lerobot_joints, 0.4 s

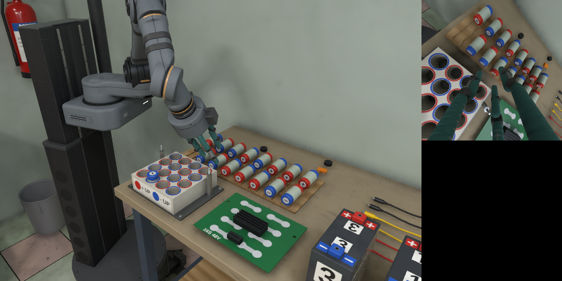R joints -7 55 33 105 11 73 -65, 514 -103 94, 17 50 -85, 35 78 52, 47. Torso joints 752. Base. Camera 816 -867 563, -33 82 -46, 93 37 0
{"j1.pos": -7.5, "j2.pos": 55.0, "j3.pos": 32.9, "j4.pos": 105.3, "j5.pos": 11.1, "j6.pos": 73.2, "j7.pos": -64.6, "grip.pos": 37, "t1.pos": 752.2, "forward.pos": 0.0, "left.pos": 0.0, "turn_left.pos": 0.0}

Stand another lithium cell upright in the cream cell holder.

{"j1.pos": -7.6, "j2.pos": 53.4, "j3.pos": 42.4, "j4.pos": 103.3, "j5.pos": 21.2, "j6.pos": 73.3, "j7.pos": -75.7, "grip.pos": 37, "t1.pos": 752.2, "forward.pos": 0.0, "left.pos": 0.1, "turn_left.pos": 0.0}
